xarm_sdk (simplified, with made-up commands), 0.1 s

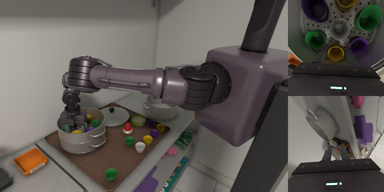R 359 -280 151, 62 58 -53, -71 12 -70, 28. L 536 460 104, -1 0 -100, -57 -82 0, 63. Base. Camera -195 572 676, 73 -51 -45, -55 -83 6
right.set_servo_cartesian([358.8, -279.8, 151.1, -127.2, 29.0, -67.2])
right.set_gripper_position(213)
left.set_servo_cartesian([535.8, 459.7, 104.4, 179.9, 0.4, -34.6])
left.set_gripper_position(487)
base.move(0.0, 0.0, 0.0)

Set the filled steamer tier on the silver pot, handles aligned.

right.set_servo_cartesian([358.7, -279.8, 151.2, -127.2, 29.0, -67.1])
left.set_servo_cartesian([536.3, 459.0, 124.3, 179.9, -0.3, -34.1])
